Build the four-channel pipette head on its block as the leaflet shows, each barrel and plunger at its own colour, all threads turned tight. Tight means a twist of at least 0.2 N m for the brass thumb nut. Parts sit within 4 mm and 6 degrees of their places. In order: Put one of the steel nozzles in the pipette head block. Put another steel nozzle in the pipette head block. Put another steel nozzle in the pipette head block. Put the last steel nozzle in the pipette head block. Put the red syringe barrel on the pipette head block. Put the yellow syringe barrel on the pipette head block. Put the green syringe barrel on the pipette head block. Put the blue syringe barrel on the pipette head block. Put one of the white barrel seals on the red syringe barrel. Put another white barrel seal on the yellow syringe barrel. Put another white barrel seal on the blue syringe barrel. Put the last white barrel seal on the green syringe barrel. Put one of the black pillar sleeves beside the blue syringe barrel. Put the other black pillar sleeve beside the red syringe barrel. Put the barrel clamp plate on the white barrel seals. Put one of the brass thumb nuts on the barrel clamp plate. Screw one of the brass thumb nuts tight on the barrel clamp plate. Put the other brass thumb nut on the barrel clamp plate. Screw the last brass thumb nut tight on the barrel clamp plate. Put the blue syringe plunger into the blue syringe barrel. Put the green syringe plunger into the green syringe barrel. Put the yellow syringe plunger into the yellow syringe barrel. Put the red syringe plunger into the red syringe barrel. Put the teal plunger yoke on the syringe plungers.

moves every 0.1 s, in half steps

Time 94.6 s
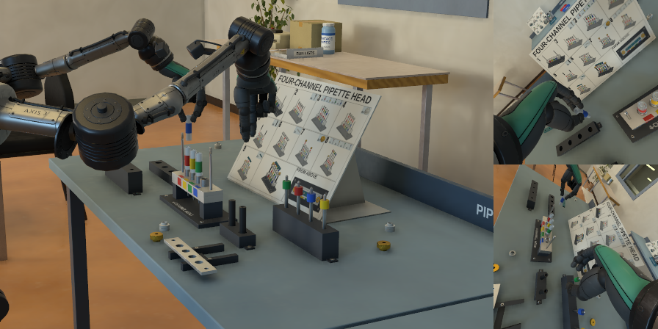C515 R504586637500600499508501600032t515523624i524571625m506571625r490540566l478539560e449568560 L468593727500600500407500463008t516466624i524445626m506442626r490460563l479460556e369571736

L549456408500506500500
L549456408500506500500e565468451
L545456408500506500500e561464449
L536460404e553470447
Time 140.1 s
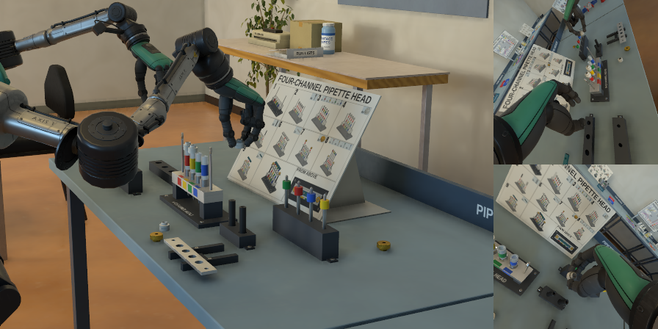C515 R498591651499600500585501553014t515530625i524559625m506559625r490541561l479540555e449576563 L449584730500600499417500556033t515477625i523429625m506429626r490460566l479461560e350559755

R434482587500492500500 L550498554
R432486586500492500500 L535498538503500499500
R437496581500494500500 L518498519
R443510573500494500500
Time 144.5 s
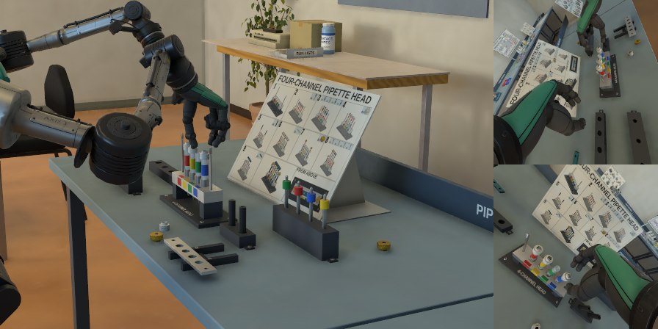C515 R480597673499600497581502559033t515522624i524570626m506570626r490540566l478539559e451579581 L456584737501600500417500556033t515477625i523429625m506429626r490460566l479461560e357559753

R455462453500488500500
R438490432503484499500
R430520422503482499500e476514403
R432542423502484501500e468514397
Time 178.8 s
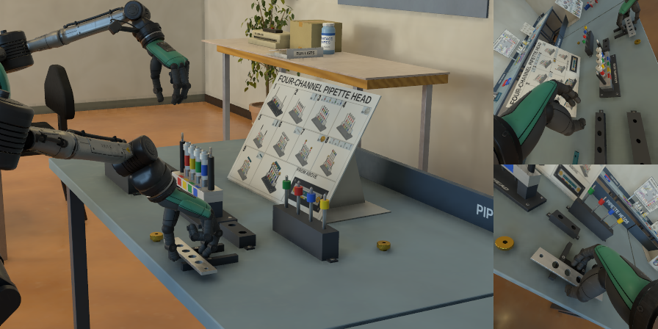C515 R477634603500600500590500544042t515518624i524575625m506576626r490541566l479539560e417559520 L456584737501600501417500556033t515477625i523429625m506429626r490460566l479461560e357559753

hold
R498498499t500505500i500495500m500494500
hold
Rt500505500i500495500m500494500
Rt500504500i500495500m500494500
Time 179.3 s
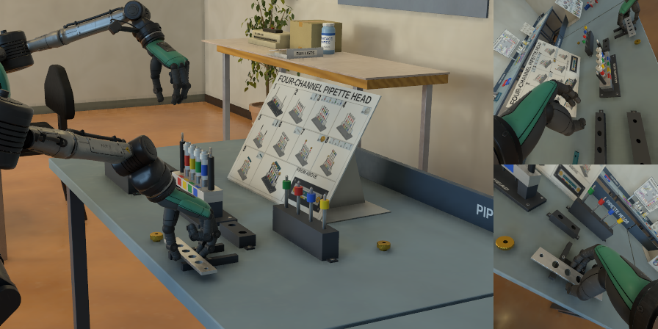C515 R477634603500600500590500544032t515523624i524570625m506570626r490541566l479539560e417558520 L456584737501600501417500556033t515477625i523429625m506429626r490460566l479461560e357559753

Rt500504500i500495500m500494500
Rt500504500i500495500m500494500
Rt500501500i499500500m500498499
Rt500506498i499499499m500497498l500500499
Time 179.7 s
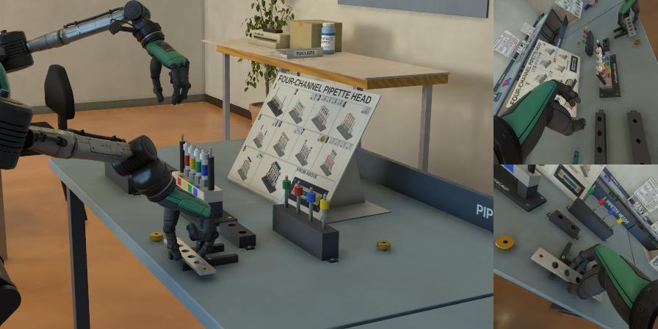C515 R477634603500600500590500544027t515524625i524566626m506566626r490541566l479539560e417558520 L456584737501600501417500556033t515477625i523429625m506429626r490460566l479461560e357559753

Rt500508498r500500497l501500497
Ri500497500m500496499
Ri500497500r500500497l501500497
Rr500500497l500500498
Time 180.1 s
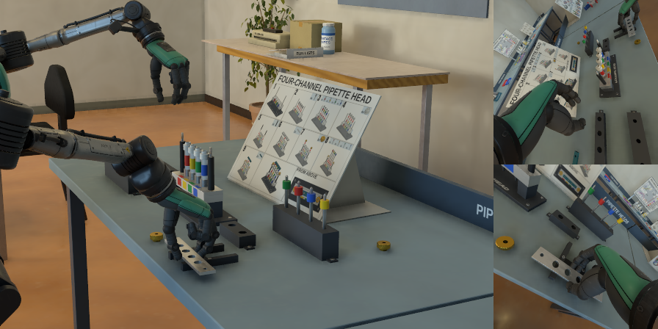C515 R477634603500600500590500544026t515525624i523567626m506566626r490541563l479539556e417558520 L456584737501600501417500556033t515477625i523429625m506429626r490460566l479461560e357559753

Rl500501498
hold
Rr499501498l500501499
hold
R498496499
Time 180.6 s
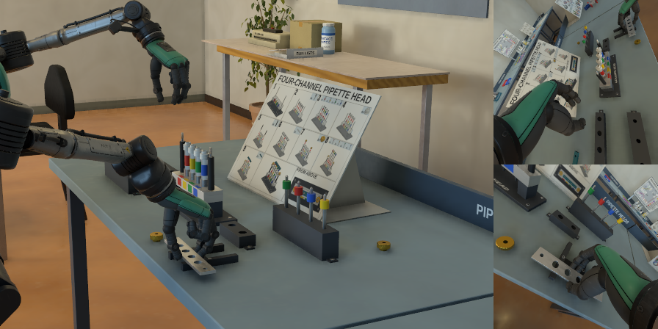C515 R477634603500600500590500544026t515525624i523567626m506566626r490541559l479540554e417558520 L456584737501600501417500556033t515477625i523429625m506429626r490460566l479461560e357559753

R497478501
R499456506
R500440524
R498434548
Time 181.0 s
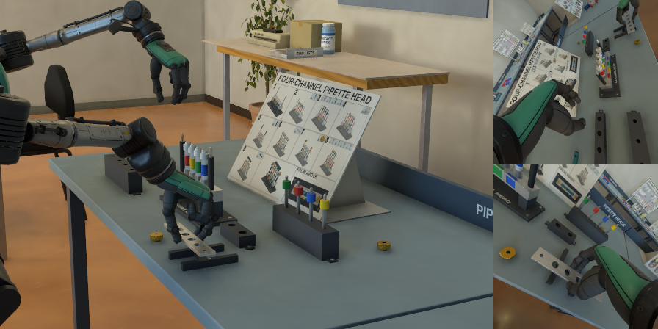C515 R477624606500600500590500544026t515525624i524567626m506566626r490541559l478540554e417557520 L455583737501600501417500556033t515477625i523429625m506429626r490460566l479461560e357559753

R497438573
R499444590e564574553
R499446598e573576571
R498446600e575566587
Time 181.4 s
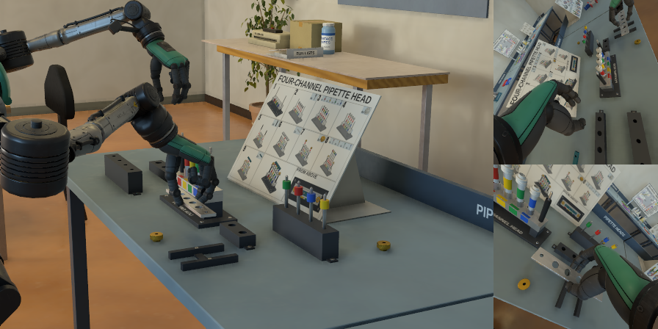C515 R477613625500600500590500544026t515525624i524567626m506566626r490541559l478540554e429571530 L456584737501600501417500556033t515477625i523429625m506429626r490460566l479461560e357559753

R498448600e572556597
R499446598e568540606
R497446598e562524610
R496446599e554508613
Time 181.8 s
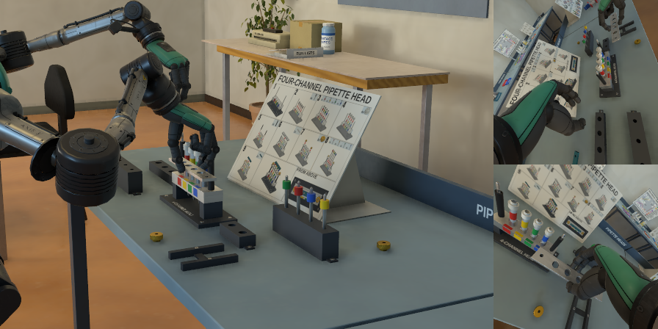C515 R476603643500600500590500544026t515525624i524567626m506566626r490541559l478540554e443580551 L456584737500600501417500556033t515477625i523429625m506429626r490460566l479461560e357559753

R498448600500500500500
R499446598
R497448598
R497448598
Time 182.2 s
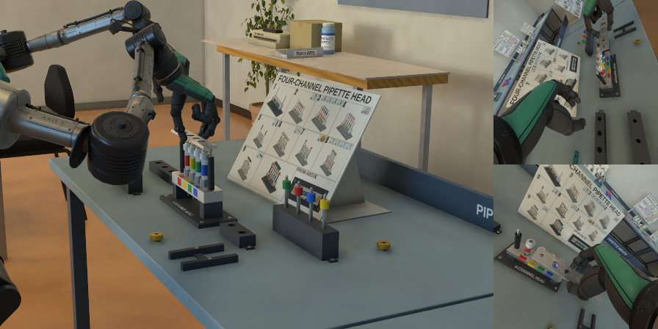C515 R476591667500600500590501544026t515525624i524567626m506566626r490541559l478540554e451578575 L456584737500600501417500556033t515477625i523429625m506429626r490460566l479461560e357559753

R497456598
R499468594
R500504568
R501538542
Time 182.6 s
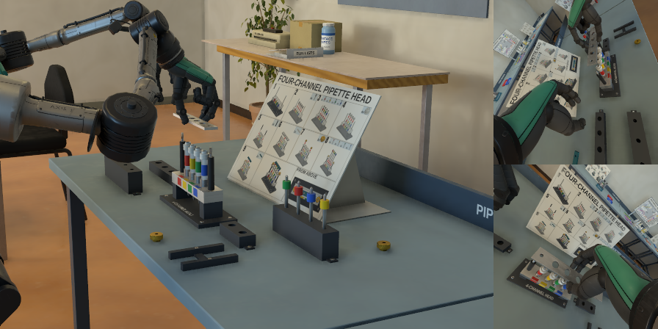C515 R475587683500600499590501544026t515525624i524567626m506566626r490541559l478540554e452573594 L455584737501600501417500556033t515477625i523429625m506429626r490460566l479461560e357559753

R501548516e495516502
R500536504e497512492
R501516498
hold
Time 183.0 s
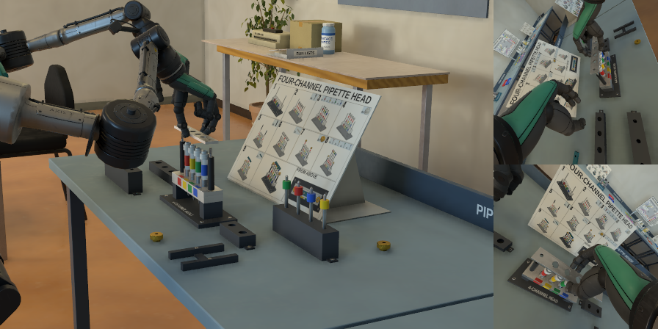C515 R476595685500600500590500544026t515525624i524567626m506566626r490541559l478540554e451576594 L456584737500600501417500556033t515477625i523429625m506429626r490460566l479461560e357559753

hold
hold
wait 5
R500502500502498501500
R500506500
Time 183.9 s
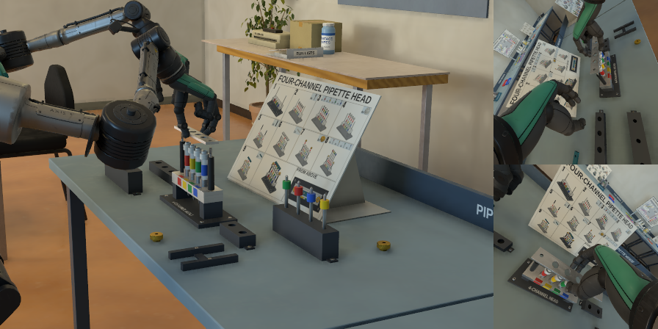C515 R476595685500600501590500544026t515525624i524567626m506566626r490541559l478540554e451576594 L456584737501600500417500556033t515477625i523429625m506429626r490460566l479461560e357559753

R501508498502498501500
R500510500
R500510500500498500500
R498510499
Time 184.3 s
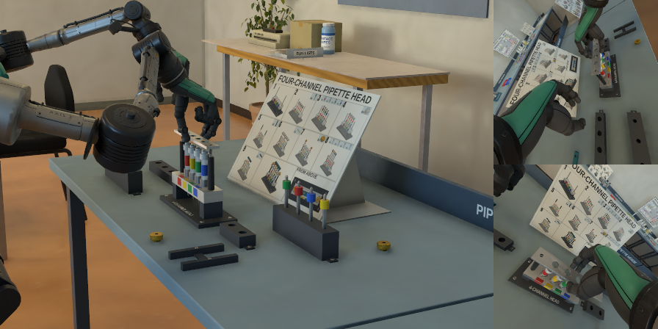C515 R476597685499600501589500546026t515525624i524567626m506566626r490541559l478540554e451577593 L456584737501600501417500556033t515477625i523429625m506429626r490460566l479461560e357559753

hold
hold
R500500500
hold
hold
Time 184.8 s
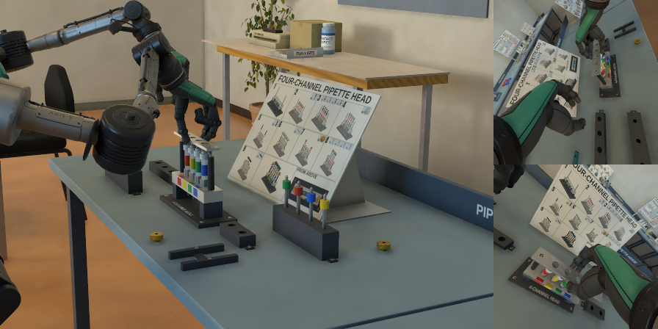C515 R476598685499600501589500546026t515525624i524567626m506566626r490541559l478540554e451578592 L456584737501600501417500556033t515477625i523429625m506429626r490460566l479461560e357559753

hold
R500506500
R500512500
R500514500
R498512499
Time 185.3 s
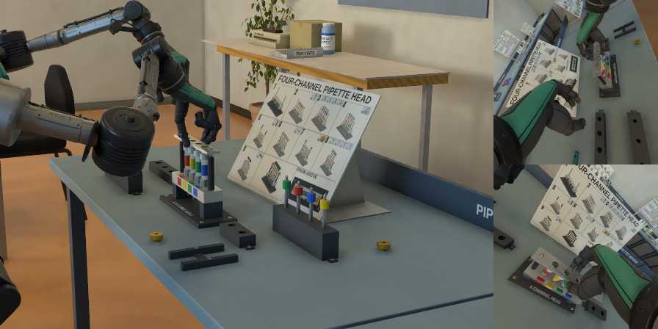C515 R476600685499600501589500546026t515525624i524567626m506566626r490541559l478540554e450579592 L456584737501600501417500556033t515477625i523429625m506429626r490460566l479461560e357559753

hold
hold
hold
R501494498
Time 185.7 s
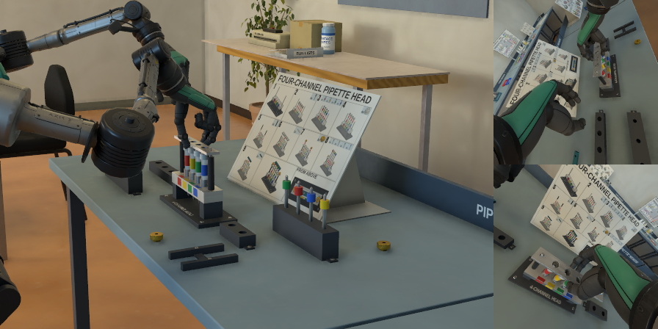C515 R476600685500600501589500546026t515525624i524567626m506566626r490541559l478540554e450579592 L456584737501600501417500556033t515477625i523429625m506429626r490460566l479461560e357559753

R501486498
hold
R498492499
hold
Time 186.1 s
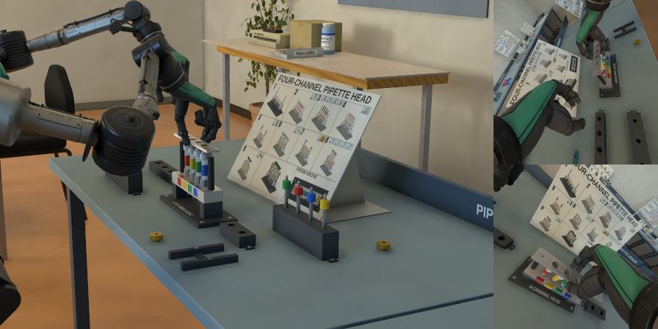C515 R476599685499600501589500546026t515525624i524567626m506566626r490541559l478540554e451578592 L456584737501600501417500556033t515477625i523429625m506429626r490460566l479461560e357559753

hold
hold
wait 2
R500504500
R500510500
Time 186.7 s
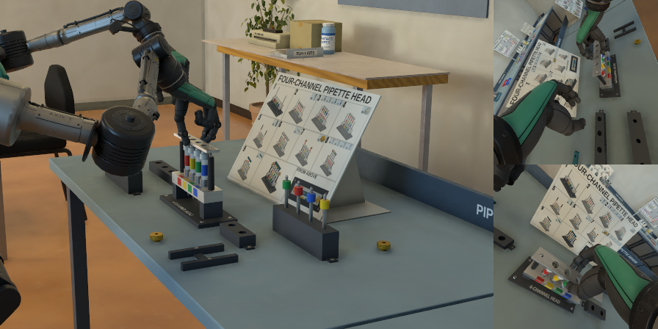C515 R476599685499600501589500546026t515525624i524567626m506566626r490541559l478540554e451578592 L456584737501600501417500556033t515477625i523429625m506429626r490460566l479461560e357559753

R500512500
R500508500
R500504500
hold
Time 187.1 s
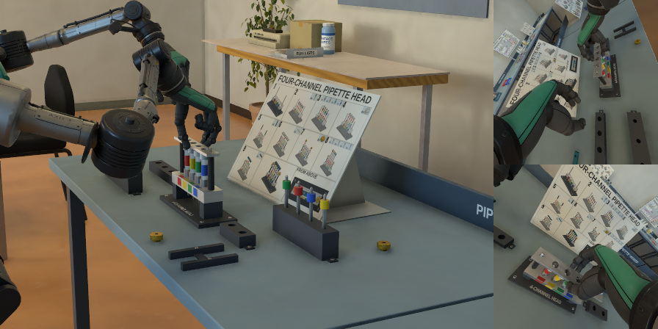C515 R476601685499600501589500546026t515525624i524567626m506566626r490541559l478540554e450579592 L456584737501600501417500556033t515477625i523429625m506429626r490460566l479461560e357559753

hold
hold
R500502500
hold
R500502500
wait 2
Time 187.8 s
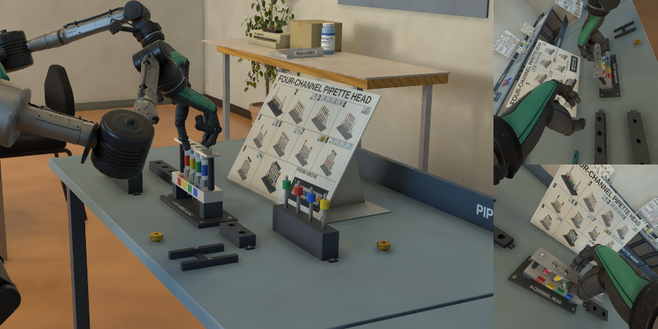C515 R476602685499600501589500546026t515525624i524567626m506566626r490541559l478540554e450580592 L456584737501600501417500556033t515477625i523429625m506429626r490460566l479461560e357559753

hold
hold
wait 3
R498500499t500503500i500498500m500498499
Rt500501500i500499500m500499500
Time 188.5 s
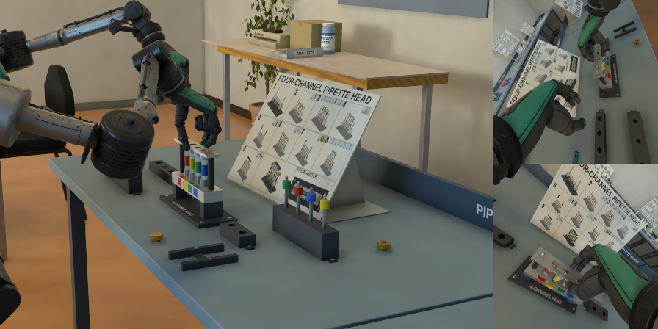C515 R476602685499600501589500546027t515524625i524567626m506566626r490541559l478540554e450580592 L456584737501600501417500556033t515477625i523429625m506429626r490460566l479461560e357559753

Rt500499500i500501500m500501500
Rt500499500i500502500m500502500
Rt500498500i500503500m500503500
Rt500497500i500503500m500503500
Rt500494500i500507500m500508500r500500502l500500502
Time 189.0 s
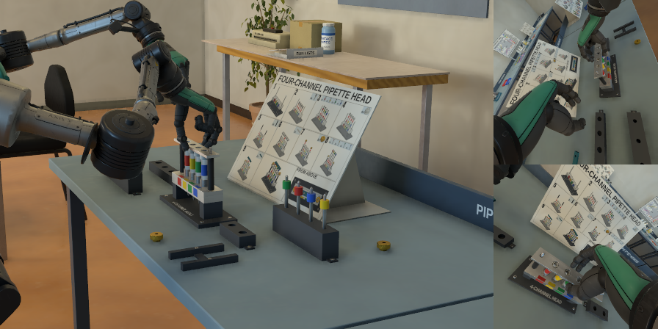C515 R476602685499600501589500546034t515521625i524570626m506570626r490541559l478540554e450580592 L456584737501600501417500556033t515477625i523429625m506429626r490460566l479461560e357559753

Rt500496500
Rl500500503
Rm500501499r500500502
hold
Rr500500502l500500501
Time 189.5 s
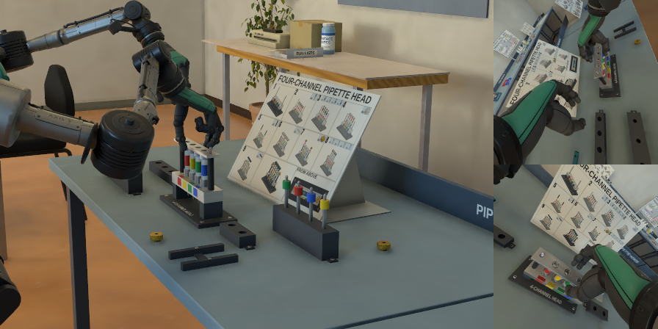C515 R476602685499600501589500546042t515518625i524576626m506576625r490541562l478540557e450580592 L456584737501600501417500556033t515477625i523429625m506429626r490460566l479461560e357559753

R500486500r500500502
R500464500r500500502
R496446489501498498500l501499501
R488438473501492498500r500499501
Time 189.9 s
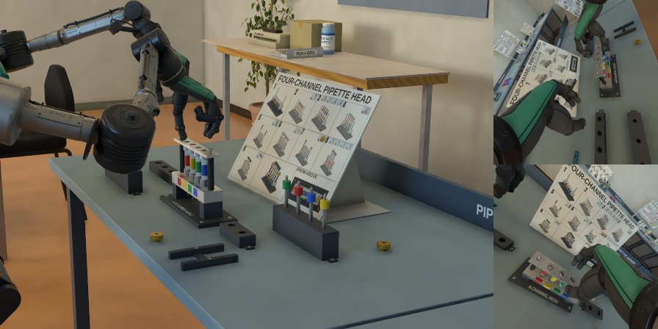C515 R475594684500600501589499547042t515518625i524576626m506576625r490541565l478540559e451577592 L456584737501600500417500556033t515477625i523429625m506429626r490460566l479461560e357559753

R480460447500484500500r500499501e508488449
R472500421500478500500r500499501l500499501e500508412
R468536406498474499500
R466550401497472501500
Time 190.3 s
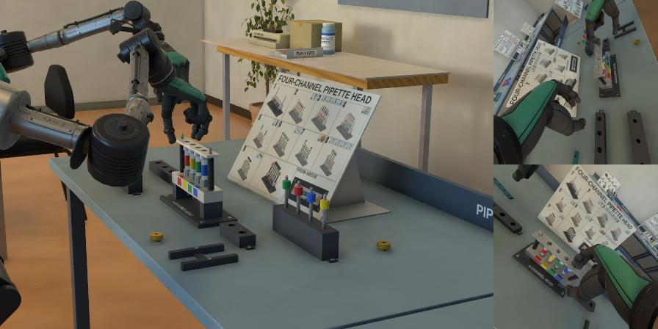C515 R470595668501600501580499560042t515518625i524576626m506576625r490540566l478539560e451579576 L456584737500600500417500556033t515477625i523429625m506429626r490460566l479461560e357559753

R463556402499472502500
R463556402499472502500
R465558403499472502500
R465558403497472501500
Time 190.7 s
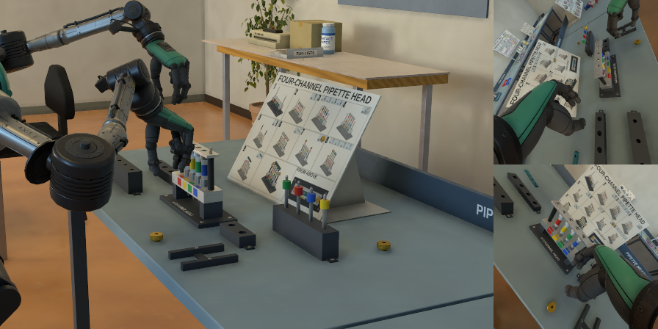C515 R463607647500600501566499575042t515518625i524576626m506576625r490540566l478539560e441581549 L456584737501600500417500556033t515477625i523429625m506429626r490460566l479461560e357559753

R468566415498476499500
R477576435500482500500
R488574459499488502500
R495560482499494502500
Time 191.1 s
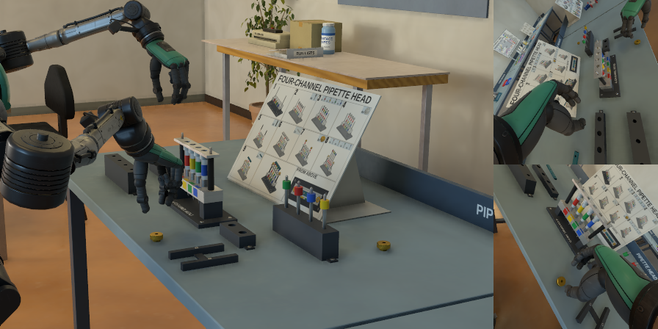C515 R458621635500600500556500583042t515518625i524576626m506576625r490540566l478539560e429575531 L455583737501600500417500556033t515477625i523429625m506429626r490460566l479461560e357559753

R500538496
R498518499
hold
hold
